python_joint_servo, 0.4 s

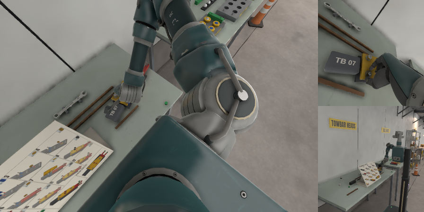R joints 101 35 -147 133 -159 69 -49, 402 -122 65, 0 -1 -100, 100 -9 0, 13, tips 15 27 124, 15 67 125, 6 44 74, -10 40 66, -22 39 60. Torso joints 793. Base. Head -49 69. Camera 90 -46 638, 23 -27 -93, -76 -65 0
arm.servo_j([1.771, 0.602, -2.567, 2.324, -2.777, 1.201, -0.849])
arm.gripper.move(0.013)
arm.move_thumb(0.015, 0.027, 0.124)
arm.move_index(0.015, 0.067, 0.125)
arm.move_middle(0.006, 0.044, 0.074)
arm.move_ring(-0.010, 0.040, 0.066)
arm.move_little(-0.022, 0.039, 0.060)
torso.move(0.793)
base.move(0.000, 0.000, 0.000)
head.move(-0.859, 1.200)

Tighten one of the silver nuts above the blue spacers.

arm.servo_j([1.574, 0.780, -2.329, 2.321, -2.796, 1.285, -1.085])
arm.move_thumb(0.016, 0.028, 0.124)
arm.move_index(0.015, 0.066, 0.125)
arm.move_ring(-0.010, 0.040, 0.065)
arm.move_little(-0.021, 0.039, 0.060)
torso.move(0.794)
head.move(-0.858, 1.200)
